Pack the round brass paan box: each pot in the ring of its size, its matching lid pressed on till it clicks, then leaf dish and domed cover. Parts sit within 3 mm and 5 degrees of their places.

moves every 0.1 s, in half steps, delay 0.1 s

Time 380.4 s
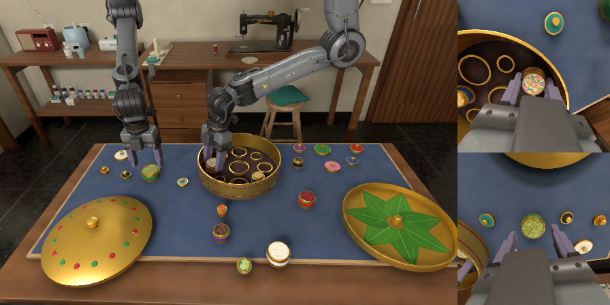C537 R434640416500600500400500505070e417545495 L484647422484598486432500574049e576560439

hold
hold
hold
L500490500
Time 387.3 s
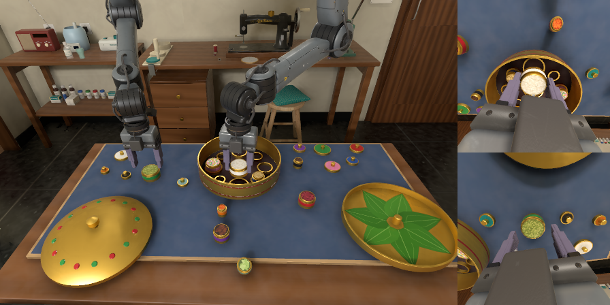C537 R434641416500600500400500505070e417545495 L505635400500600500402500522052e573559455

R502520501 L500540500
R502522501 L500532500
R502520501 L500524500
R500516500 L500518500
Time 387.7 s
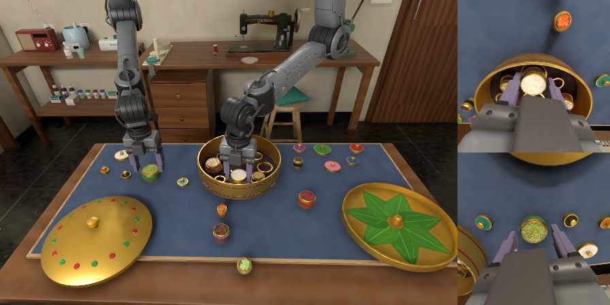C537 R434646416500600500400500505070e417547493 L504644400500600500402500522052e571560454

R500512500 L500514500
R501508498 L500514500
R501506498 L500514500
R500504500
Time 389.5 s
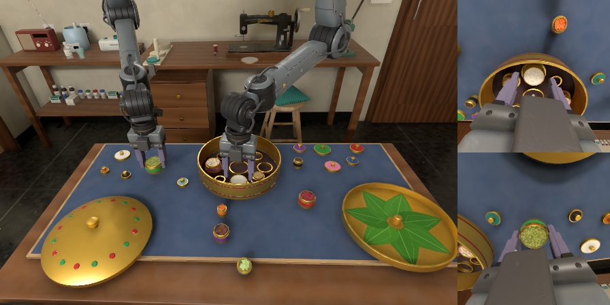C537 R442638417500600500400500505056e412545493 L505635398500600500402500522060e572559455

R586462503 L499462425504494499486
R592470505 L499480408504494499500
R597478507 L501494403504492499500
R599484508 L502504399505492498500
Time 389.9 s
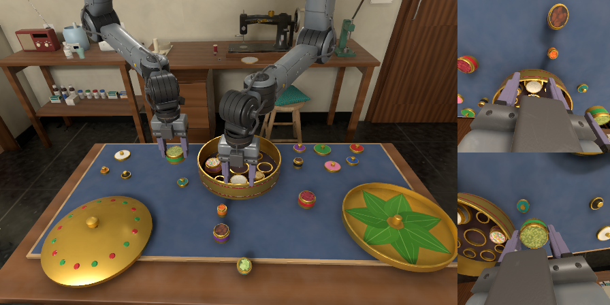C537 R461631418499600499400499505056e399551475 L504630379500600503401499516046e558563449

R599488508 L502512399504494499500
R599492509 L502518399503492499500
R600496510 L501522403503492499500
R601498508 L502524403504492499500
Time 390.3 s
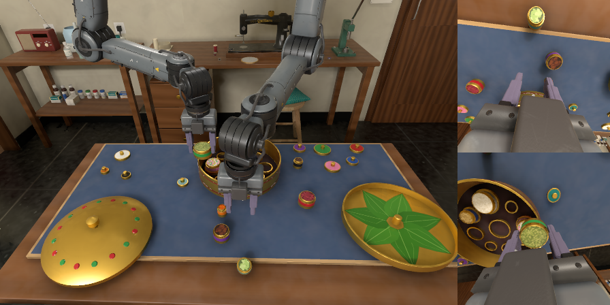C537 R483630419499600499400499505056e405559456 L505634356501600507401500511046e546563431

R595500506 L501526407504492499500
R585504507 L501528413503494499500
R568508507 L501524430503496499500
R549508505 L500518451502496501500
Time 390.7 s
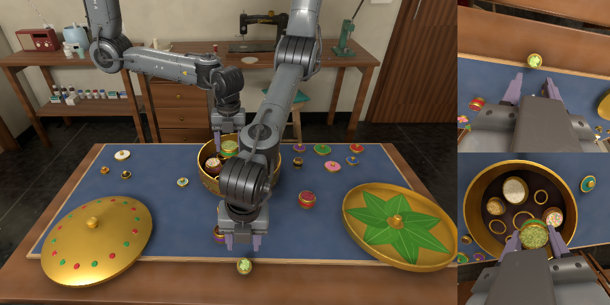C537 R501631421500600500400500505056e420563449 L505639337501599510400500506046e539558411

R529506502 L499510472
R512502502 L500504489
L500502500
hold
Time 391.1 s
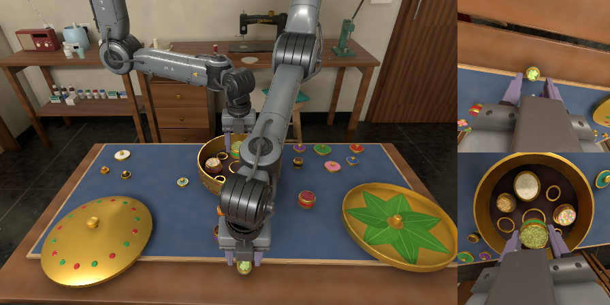C537 R505632421500600500400500505056e423563448 L505641334500599511400500505046e538556407

L500500500
R500512500 L500504500
R500536500 L501510503
R500548500 L503516503
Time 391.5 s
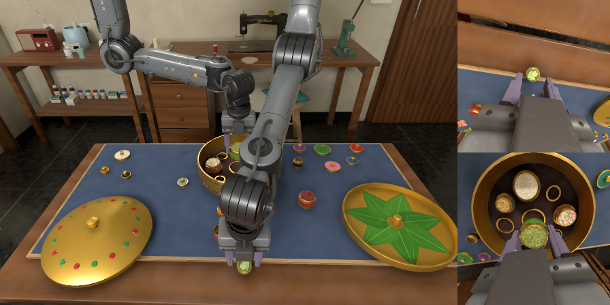C537 R505635421500600500400500505056e425563451 L505642334500599510400500505046e538556407

R500546500 L503520503
R498536499 L501520503
R500526500 L499520502
R500520500 L501518503
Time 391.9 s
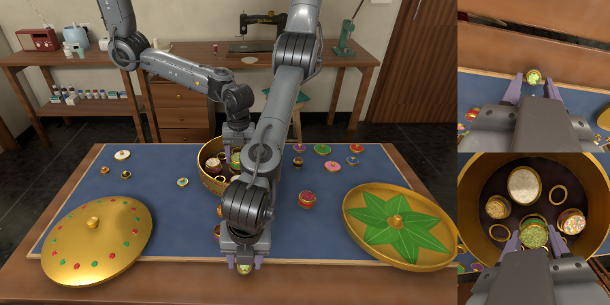C537 R505644421500600500400500505056e428563455 L505647335500599511400500505046e537555405

R500516500 L501514503
R501514498 L499512502
R500514500 L499510502
R500510500 L500506500
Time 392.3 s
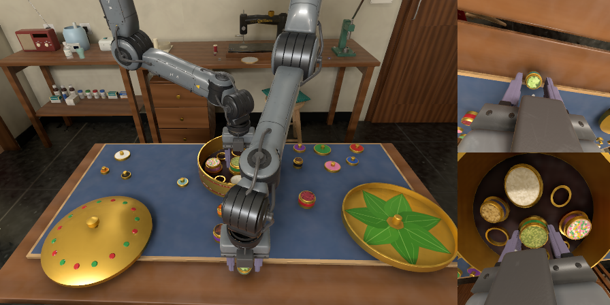C537 R505648421500600500400500505056e430563456 L505649335500599510400500505046e537555404

hold
hold
hold
R500504500500500500510 L502500501501500498460
R500504500500500500508 L502500501501500498460
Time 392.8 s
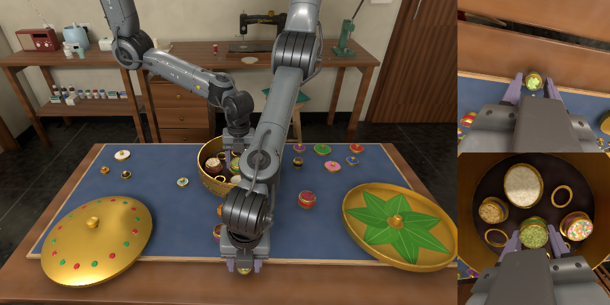C537 R505648421500600500400500505056e430563456 L505650335501599511400500505046e537555404

L500498500500500500460
L500498500500500500461
hold
hold
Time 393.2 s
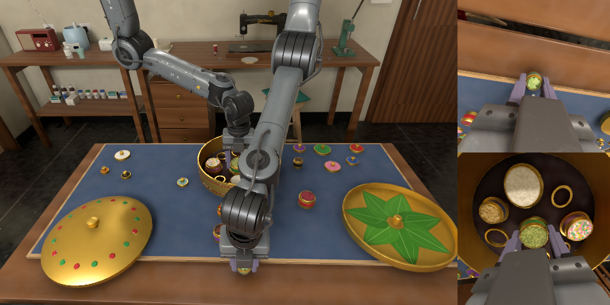C537 R505648421500600500400500505056e430563456 L505650335501599511400500505032e537555404

hold
hold
R500494500 L501492503
R500482500 L502476507
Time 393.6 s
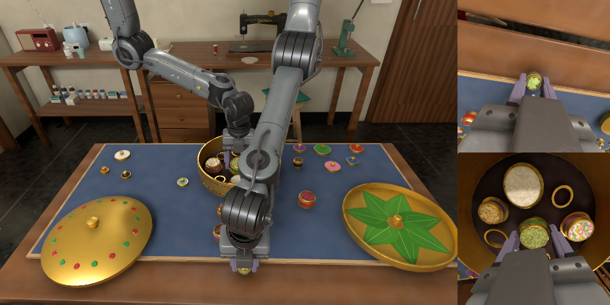C537 R505648421500600500400500505064e430563456 L505649335501599511400500505032e537555405

R498470499 L503462522
R496456499 L507450545497504501500
R485448501 L511450570495508502500
R470446502 L514458588493510502500
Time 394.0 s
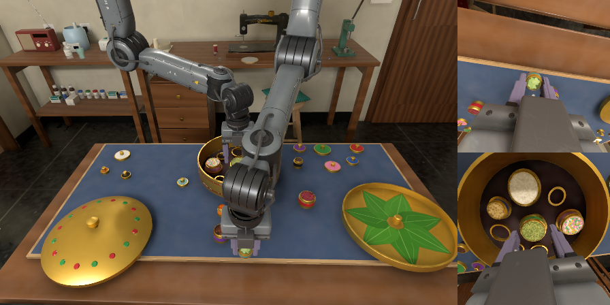C537 R504639421500600500400500505064e425563453 L507639344500600508400500508032e542561420

R452450498 L513466596491512501500
R438460495 L514474598490512503500
R428470494 L515480601492514504500
R423480496 L515484601493514502500
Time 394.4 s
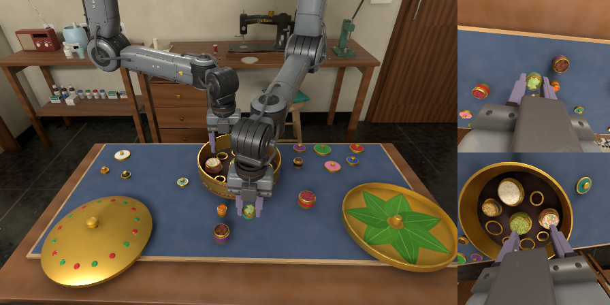C537 R491629420500600500400500505064e410561452 L510632366499600501402499517032e554563444

R421486495 L515488601491512501500
R422490493 L517492602490512503500
R423494496 L517494602492514504500
R423496496 L516494599492514504500
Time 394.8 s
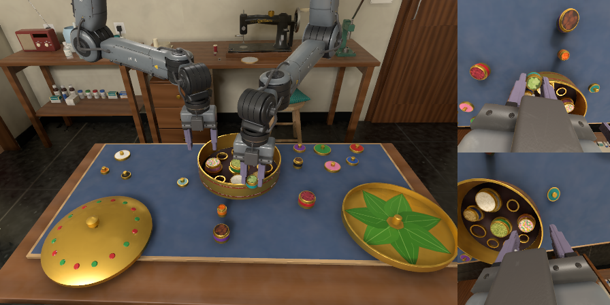C537 R473626419500600500400500505064e399555462 L514630389497600494404498527032e572558461

R420498493 L514496598490514503500
R422498493 L514498598491512501500e622454473
R424500494 L513502600493512502500e610456446
R422500492 L513504600492512504500e578464453
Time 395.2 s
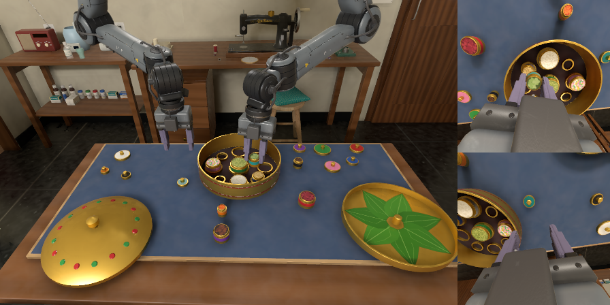C537 R456626418500600500400500505064e399548482 L517629411494599488407499537032e597548456

R425500495 L515506601492512504500e547476468
R433500497 L515508596493512502500e526486482
R449502495 L514508575494510500500
R462500495 L511508553494508500500
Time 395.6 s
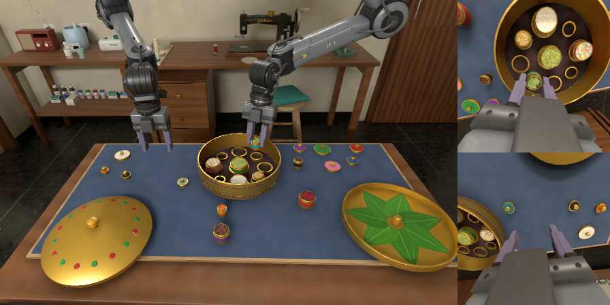C537 R442626417501600500400501504064e412542497 L520631431491598483410500545032e604544452

R475500498 L506506532
R490500499 L502502513
hold
hold
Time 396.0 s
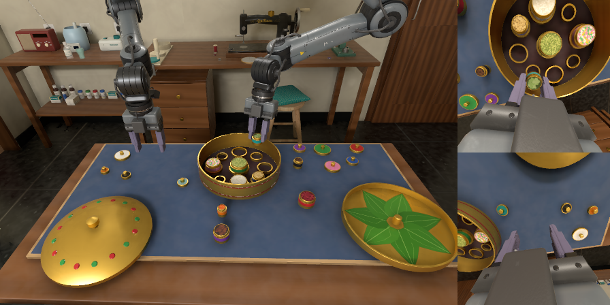C537 R439626416500600500400500505064e416542499 L521631435491598481411500546032e604544453

hold
L498522499
L498546499
L498548499
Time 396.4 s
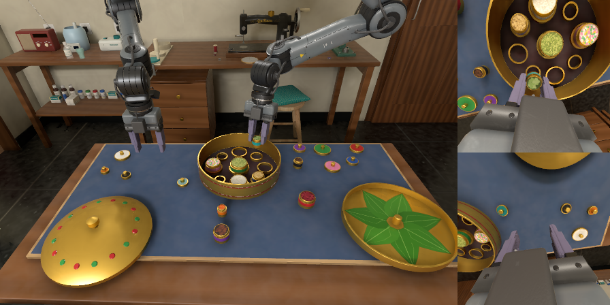C537 R439626416500600500400500505064e416542499 L521637435491598481411501546032e603545453

L499540502
L502532501
L502524501
L500518500
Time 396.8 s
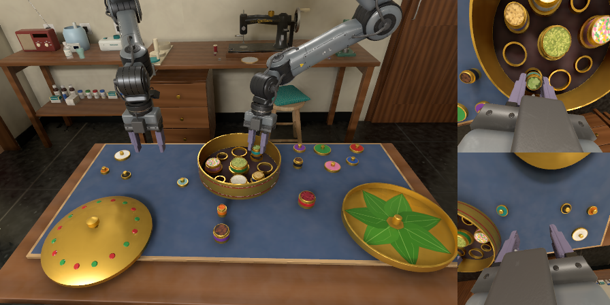C537 R439626416500600500400500505064e416542499 L521644435491598481411500546032e601546454

L498514499
L500514500
L500514500500500500510
L500506500500500500508
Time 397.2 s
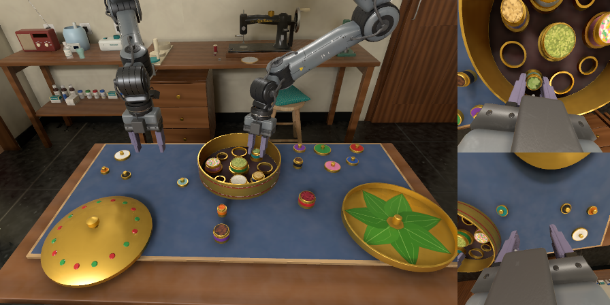C537 R439626416500600500400500505064e416542499 L521647435491598481411500546032e600547454

L500504500
hold
R503500499500500500474 L500498500
R512502491 L500482500
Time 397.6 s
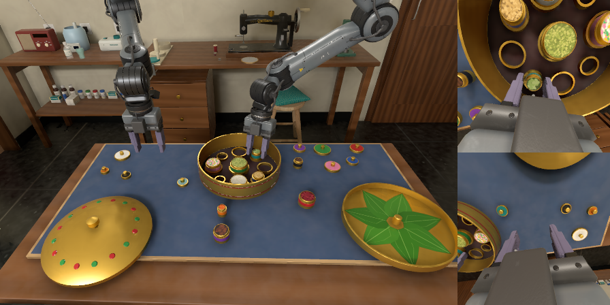C537 R439626416500600500400500505064e416542499 L521648435491598481411500546040e600547454

R524504481 L500464500e516490491
R542508466 L505452493
R558512455 L510448482
R568516446 L525454460503494499500
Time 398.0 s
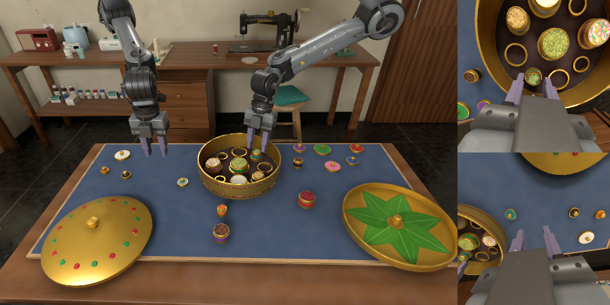C537 R448628409500600500400500505038e410549487 L522638433491598482411500546040e604544452

R573518443 L537466437507486498518
R573518443 L544478422509480499500
R569518448 L547488421509480499500
R566516451 L547494421510482497500
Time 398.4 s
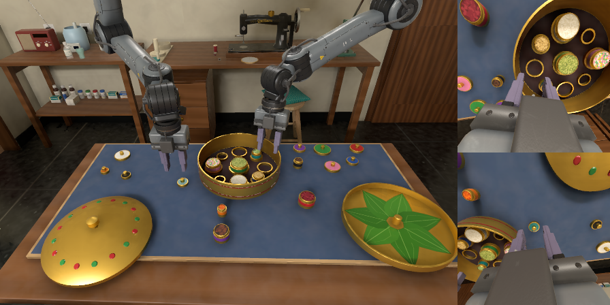C537 R463632397500600500400500505038e413558469 L531632418494599486406499534043e611538452

R564516451 L547498421510482497500
R566518447 L550504418510480497500
R571520444 L556512414510480497500
R571518444 L556516414510480497500e424556499
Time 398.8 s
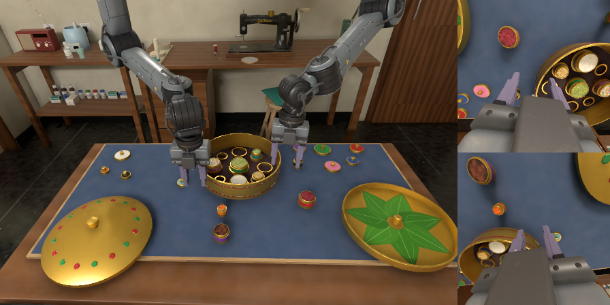C537 R478636386500600500400500505038e425563454 L542633399498600493402499519058e601545460

R565516449 L551522416511480498500e430554471
R555514460 L541526432510482497500e444542459
R540512470 L527526452507488498500
R526508482 L516520474504494499500
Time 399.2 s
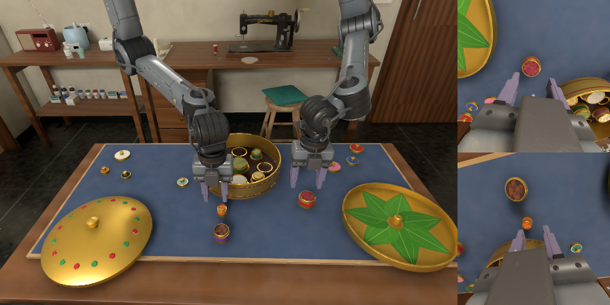C537 R490640376500600500400500505038e436563444 L551639384499600499400499506058e589554453

R512502491 L506508489501498498500
hold
L499500502500500500500
hold
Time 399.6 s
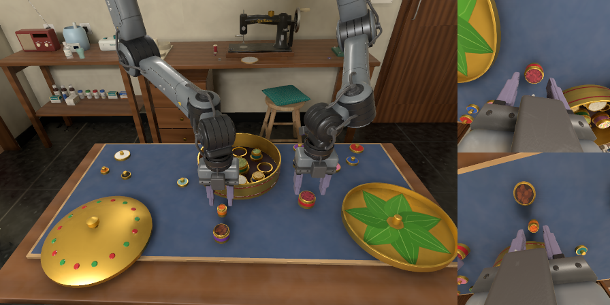C537 R492640375500600500400500505038e437563442 L552640383500600500400500505058e589554451

hold
L500516500
L500530500
L500532500
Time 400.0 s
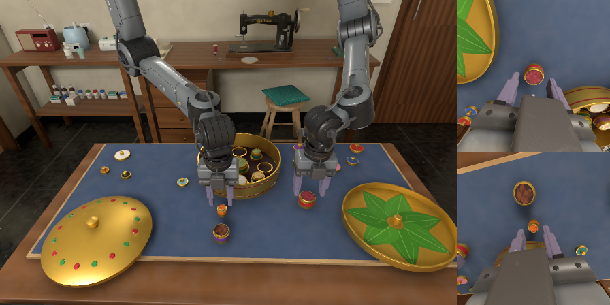C537 R492640375500600500400500505038e437563442 L552643383500600500400500505058e590554450

L498530499
L498524499
L500514500
L500506500
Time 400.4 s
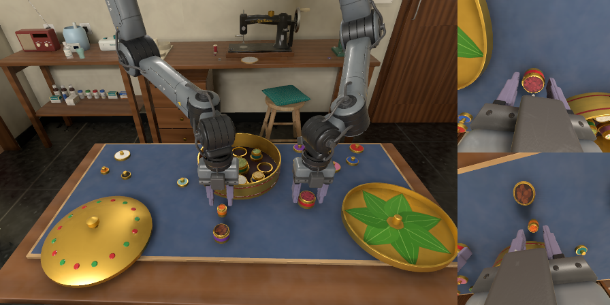C537 R492640375500600500400500505038e437563442 L552648383500600500400500505058e590554448

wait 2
L500500500500500500460
L502500501500500500460
L500500500500500500460
L500500500
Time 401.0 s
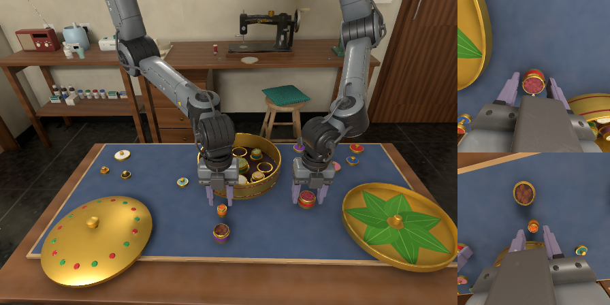C537 R492640375500600500400500505038e437563443 L552649383500600500400500505058e590554448

hold
L500500500500500500460
L500500500500500500490
L500500500500500500490
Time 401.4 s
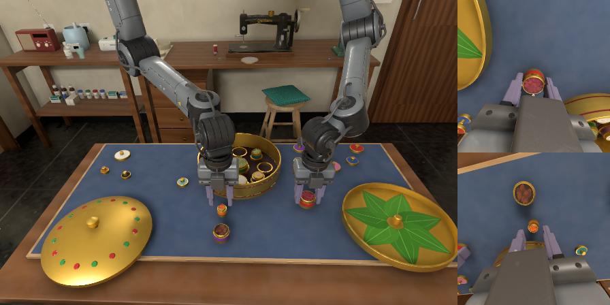C537 R492640375500600500400500505038e437563443 L552649383500600500400500505045e590554448

L500498500500500500490
L499484502
L495466507
L484450520
L470440536
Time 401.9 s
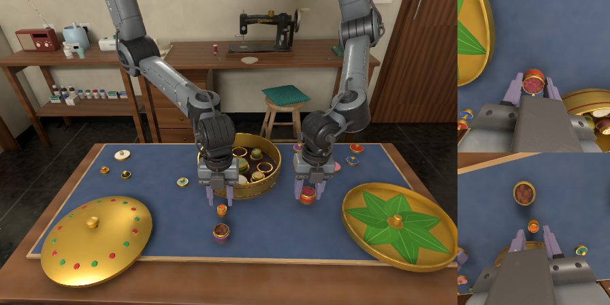C537 R492640375500600500400500505038e437563442 L550642385500600500400500505045e589554452

L457444555
L449452567
L444464574
L441474577
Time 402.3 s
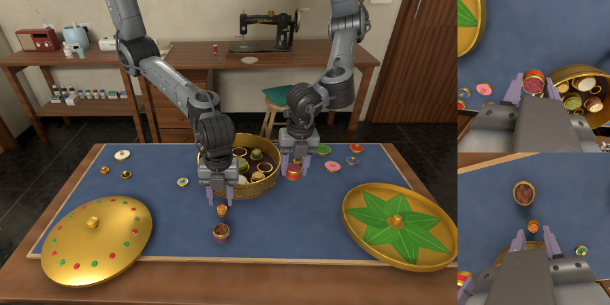C537 R492640375500600500400500505038e437563443 L540631399500600500400500505045e586552464

L438480578
L437486577
L436492579
L438496580
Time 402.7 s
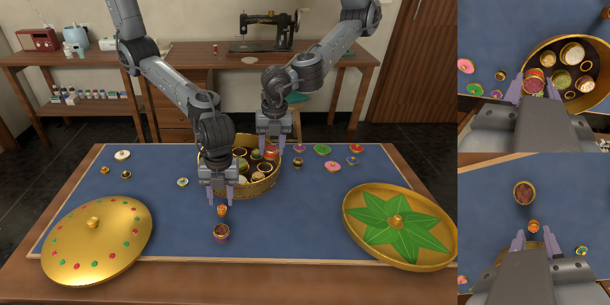C537 R492640375500600500400500505038e437563443 L525627416500600500400500505045e597547460

L440502579
L440506579
L444512575
L448516569
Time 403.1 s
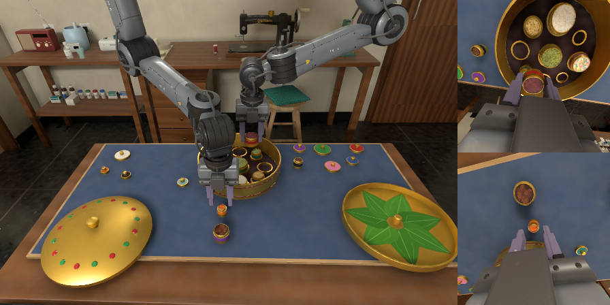C537 R492640375500600500400500505038e437563442 L513629433500600499400500504045e599549439

L460516554
L472514537
L487508519
hold
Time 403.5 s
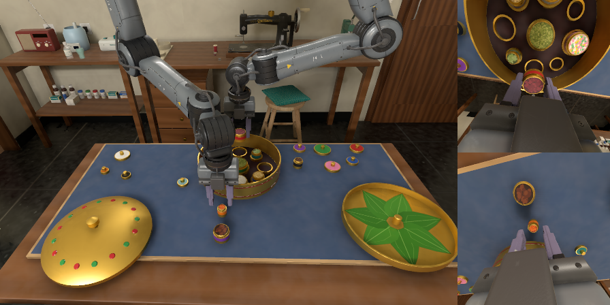C537 R492640375500600500400500505038e437563442 L506632442500600500400500505045e593553433

L500500500
hold
L500502500
R500506500 L500520500
